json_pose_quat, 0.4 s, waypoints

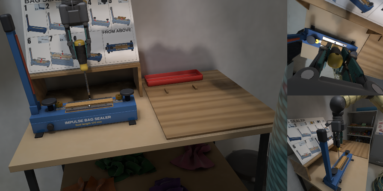R 823 -39 239, 0 -1 -100, -56 -83 1, 31. Base. Camera 80 422 435, 66 -64 -40, -72 -69 -7
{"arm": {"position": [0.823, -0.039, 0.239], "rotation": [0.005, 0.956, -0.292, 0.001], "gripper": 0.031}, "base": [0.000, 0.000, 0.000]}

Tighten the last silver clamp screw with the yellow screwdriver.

{"arm": {"position": [0.820, -0.041, 0.235], "rotation": [0.002, 0.716, -0.698, 0.006], "gripper": 0.000}}
